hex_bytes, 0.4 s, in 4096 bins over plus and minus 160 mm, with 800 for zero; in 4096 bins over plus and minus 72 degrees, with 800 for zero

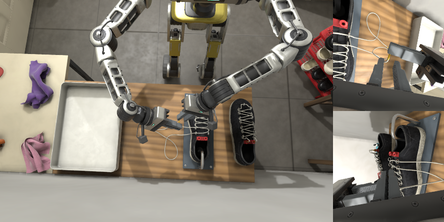R 38 821 90, 86 47 -21, -52 81 -27, 3. L 56 808 123, -51 82 -26, -86 -50 11, 20. Base. Camera 1866, -1 98 18, 100 1 0

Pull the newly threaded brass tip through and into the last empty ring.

800800800800800800FF87F27EA8B97F780C85BD12800800800
